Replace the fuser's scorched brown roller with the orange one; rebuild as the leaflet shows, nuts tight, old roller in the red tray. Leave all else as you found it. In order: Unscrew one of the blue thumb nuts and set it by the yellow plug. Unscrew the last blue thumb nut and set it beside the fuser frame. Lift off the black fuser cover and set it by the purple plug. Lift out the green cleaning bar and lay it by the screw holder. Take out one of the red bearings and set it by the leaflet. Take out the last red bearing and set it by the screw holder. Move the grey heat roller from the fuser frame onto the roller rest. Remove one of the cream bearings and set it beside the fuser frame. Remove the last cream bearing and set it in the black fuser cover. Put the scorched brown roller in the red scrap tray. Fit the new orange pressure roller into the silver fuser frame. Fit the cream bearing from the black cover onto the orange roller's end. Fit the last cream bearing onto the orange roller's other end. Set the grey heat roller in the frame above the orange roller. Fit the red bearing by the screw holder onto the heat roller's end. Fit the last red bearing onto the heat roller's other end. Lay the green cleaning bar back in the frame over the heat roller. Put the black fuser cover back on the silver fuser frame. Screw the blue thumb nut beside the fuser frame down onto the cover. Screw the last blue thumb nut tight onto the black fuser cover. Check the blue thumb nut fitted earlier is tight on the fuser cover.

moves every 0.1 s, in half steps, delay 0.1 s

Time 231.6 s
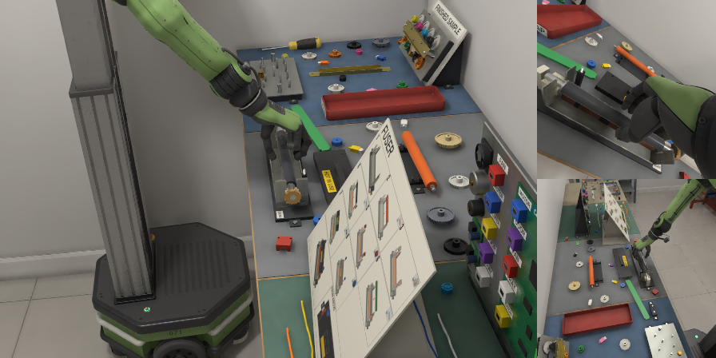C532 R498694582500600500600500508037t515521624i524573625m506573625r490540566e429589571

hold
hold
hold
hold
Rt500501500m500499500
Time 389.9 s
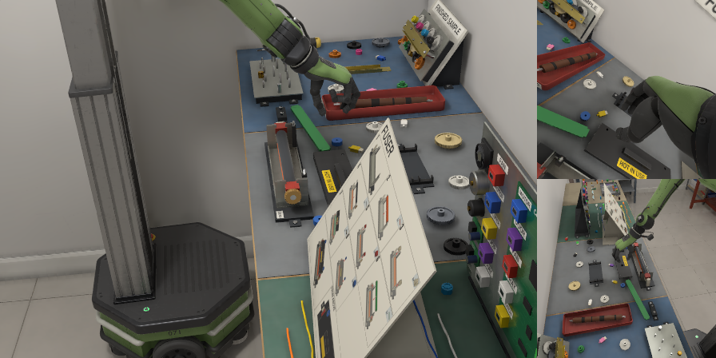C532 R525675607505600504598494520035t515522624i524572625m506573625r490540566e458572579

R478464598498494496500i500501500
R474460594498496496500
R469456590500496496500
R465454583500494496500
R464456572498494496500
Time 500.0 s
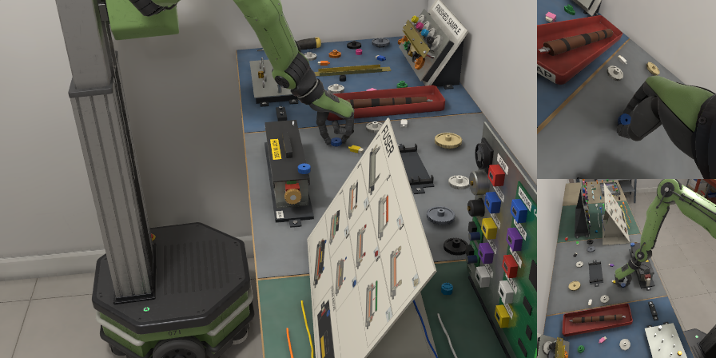C532 R529707620500600499600500507011t515528624i515563625m506543573r490540564e477595595

Rt501506499m500500497r500500497
Rt501507498i501493498m500500497
Rt501508498m500500497r500500497
Ri501492498m500500497r500500497
R498492501t500508498m500500497e499494498
R498480501i501492498m500500497r500501498e499482498
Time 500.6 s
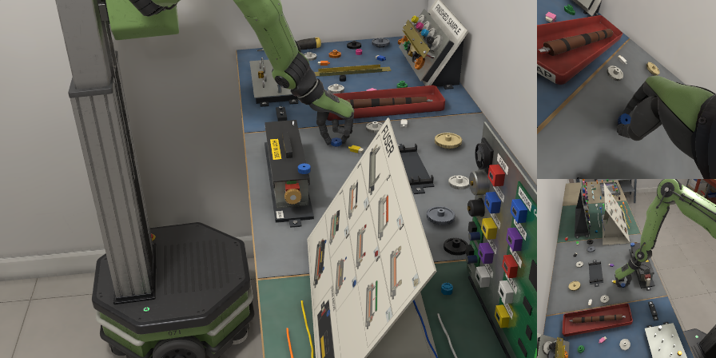C532 R529707620500600499600500507010t515528624i516563625m506544568r490540560e477595595

R500468500t500509498i501491498m500500497r500501498e500468500
R500458500t501509498e496460497
R500448500m500501498r500501499e491456491
R498444501r500501499e491454491
R498448501e493456495
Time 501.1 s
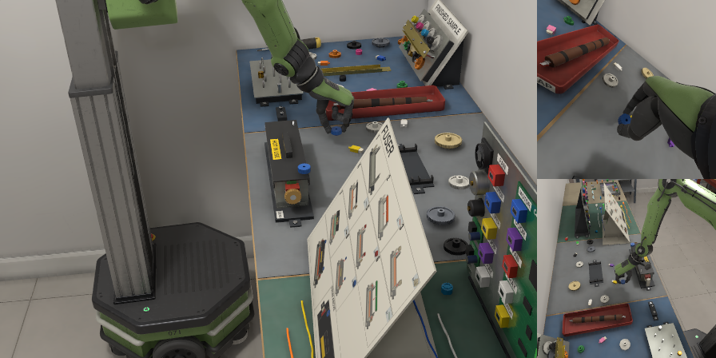C532 R529698620501600500600500508010t515529624i515563626m507544564r490541557e476586594

R500450500e496456497
R500454500e499456498
R500454500e499456498
R498452501e499456498
R498452501e499456498
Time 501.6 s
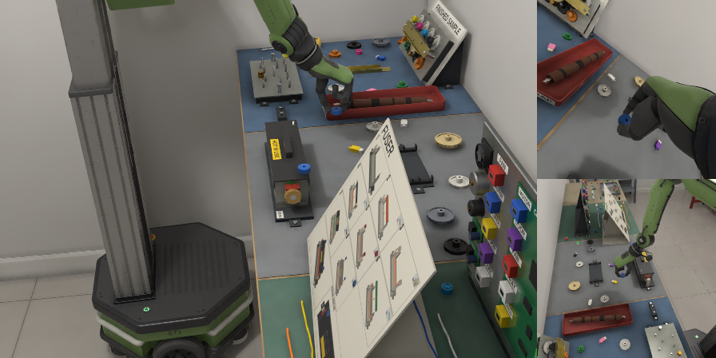C532 R529685620501600500600499508010t515529624i515563626m507545563r490542556e476574594

R497452499e499458498
R499452498e499456498
R500454500e500456500
R500462500e508458507
R498474501e512466509
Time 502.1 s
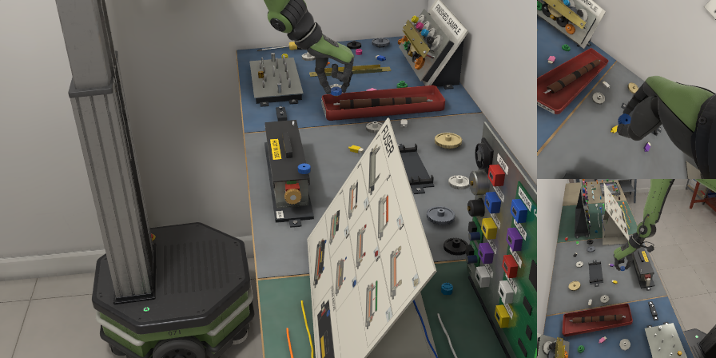C532 R529672620501600500600499508010t515529624i515563626m507545563r490542556e476561594

R500488500e505484504
hold
hold
hold
hold
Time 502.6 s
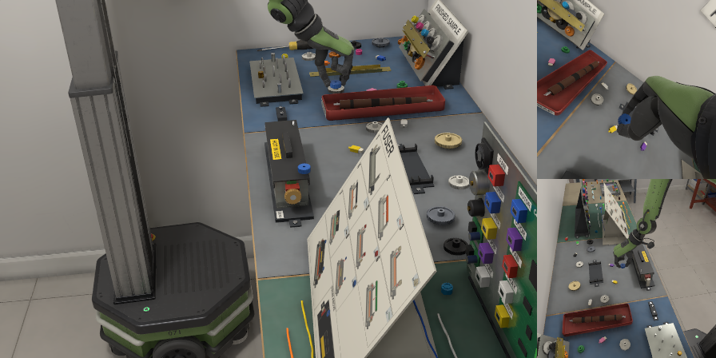C532 R529669620500600499600500507010t515529624i515563626m507545563r490542556e477557595

R479510495501500502500
R457524487
R437534480499500503500
R429538477
R430538476501500502500
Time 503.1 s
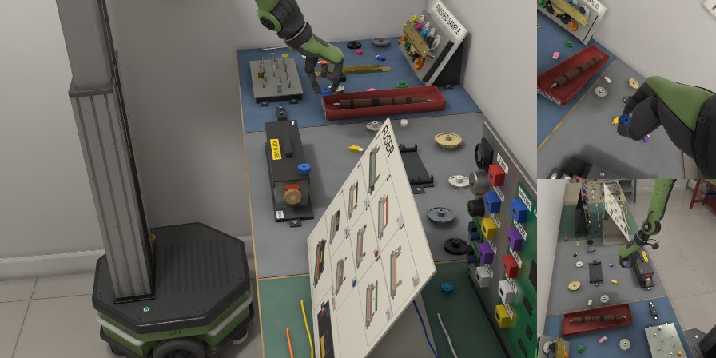C532 R521673618499600499600501507010t515529624i515563626m507545563r490542556e471562588

R438536481503500501500
R452528487
R465520490502498499500
R476514493499500498500
R482512496
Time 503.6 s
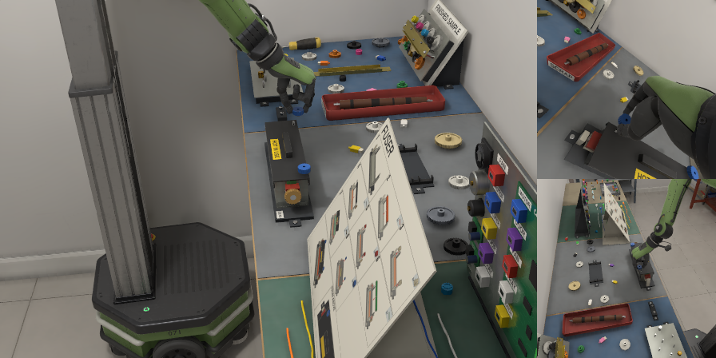C532 R506682613499600501600501508010t515529624i515563626m507545563r490542556e451576575

R488506499499500498500
hold
R500500500
hold
hold
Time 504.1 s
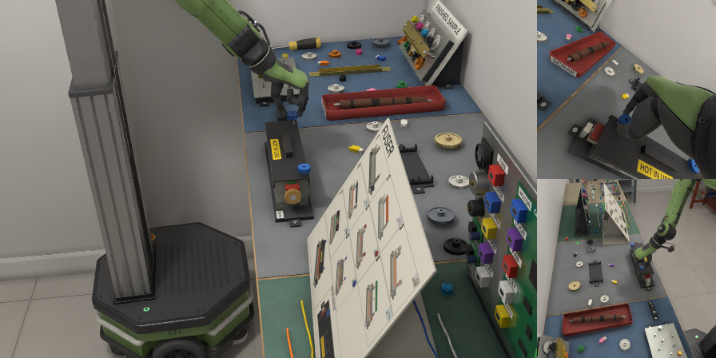C532 R503683612500600500600500508010t515529624i515563626m507545563r490542556e445580573

R503498501
R505496502
hold
hold
hold
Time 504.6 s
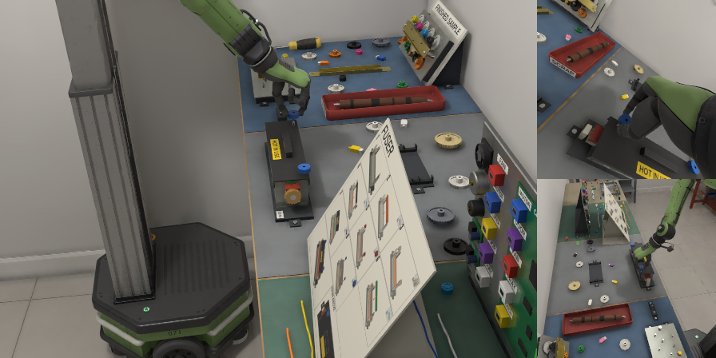C532 R504683612500600500600500508010t515529624i515563626m507545563r490542556e447579573

R500504500
R500514500e503512501
R500520500e503520501
R501518502e503518501
Ri501490497r500501499
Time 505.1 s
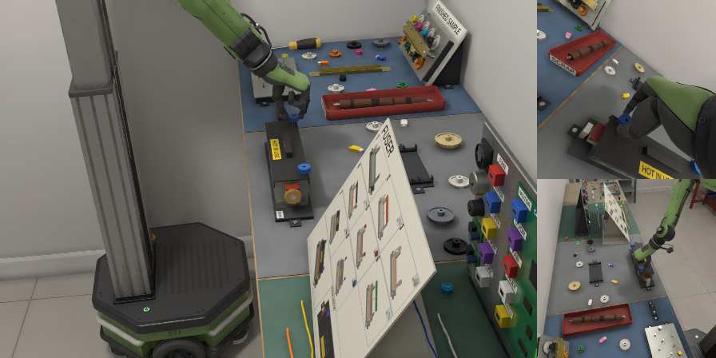C532 R504686612500600500600500508010t515528624i515563626m507545563r490542556e447582573

Rt500512497i501490496
Rt501514496i502489496
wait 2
Rt500508498i501492498m500500501r500500501
Rt500497500i500503500m500500502r500499502
Rt499495500i501504500m500500503
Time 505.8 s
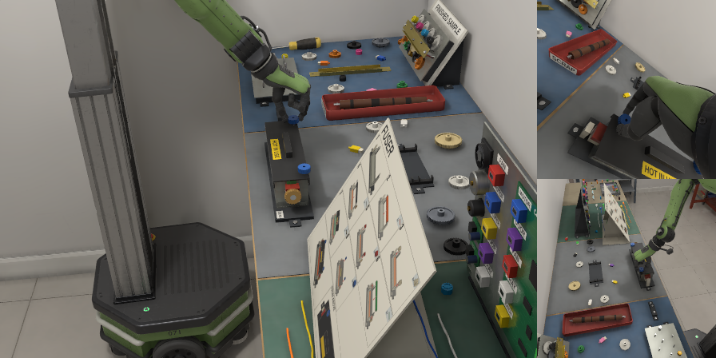C532 R504686612500600500600500508010t516528624i516562625m507545563r490543555e447583573

Rt494497500i505503500m500500503r500499502
Rt489501500i511500500r500500502
Rt485505500i513495500m500500502r500500502
Rt489508500i511493500r500500502
Rt496509500i503492499m500500502
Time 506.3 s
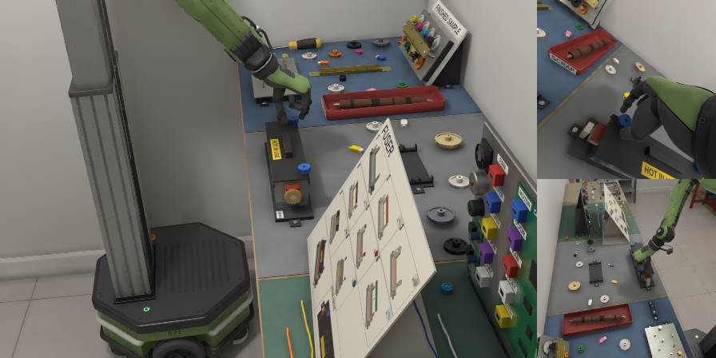C532 R504687612500600500600500508014t505526624i526564625m507544567r490542559e447583573

Rt505511499i496489497
Rt510513498i493487496r500500501
Rt512510499i495491497
Ri495493498m500500501
Rt512509499i495493497
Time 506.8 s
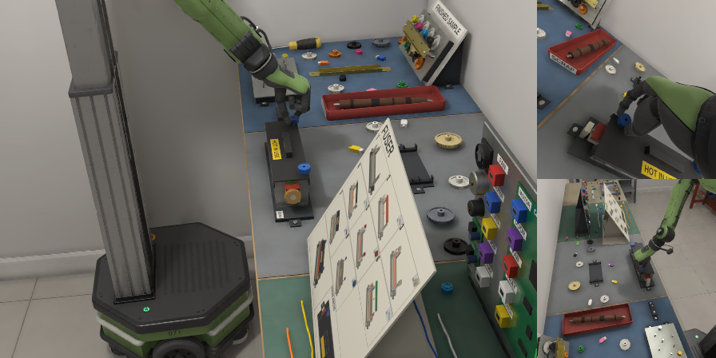C532 R504687612500600500600500508002t502532624i528555624m507544569r490542560e447583573

Rt512509498i494493497
Rt512510497
Rt513511497i494492496
Rt513513497i495492496
Rt512514496i495491496
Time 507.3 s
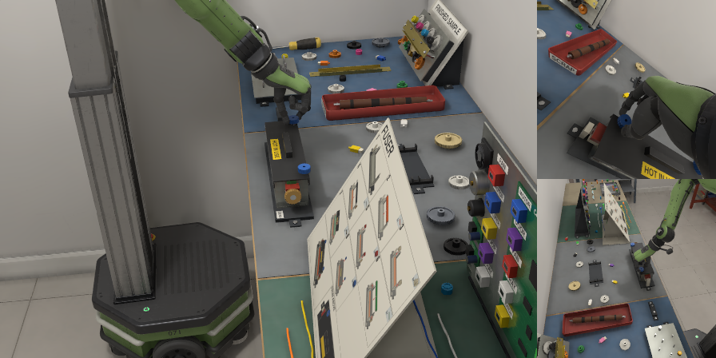C532 R504687612500600500600500508008t507528625i523558625m507544570r490542561e447583573

Rr500500501
Rt504501499i497502500
Rt502498499i499504500
Rt501496500i500505500
Rt497498500i503503500
